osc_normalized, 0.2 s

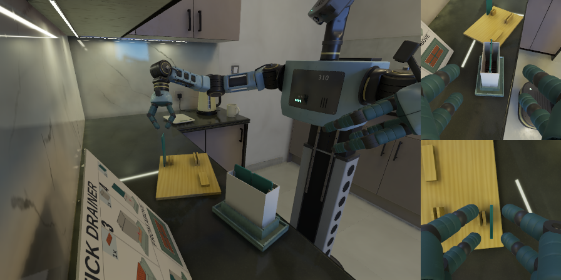R 589 -317 187, 18 34 -92, 88 -47 0, 24, tips 19 -20 131, 19 20 131, -19 20 131, -19 -20 131. L 475 293 320, 14 -81 -57, -99 -17 0, 66, tips 19 41 131, 19 -41 131, -19 -41 131, -19 41 131. Base. Camera 861 458 437, -51 -78 -36, -84 54 1

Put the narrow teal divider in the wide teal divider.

[0.000, 0.000, 0.000, -0.003, -0.001, -0.003, 0.57, 0.000, 0.000, 0.000, 0.000, 0.000, 0.000, 0.000, 0.000, 0.000, 0.000, 0.000, 0.000, 0.000, 0.000, 0.000, 0.000, 0.000, 0.000, -0.20, 0.000, 0.000, 0.000, 0.000, 0.000, 0.000, 0.000, 0.000, 0.000, 0.000, 0.000, 0.000, 0.000, 0.000, 0.000]
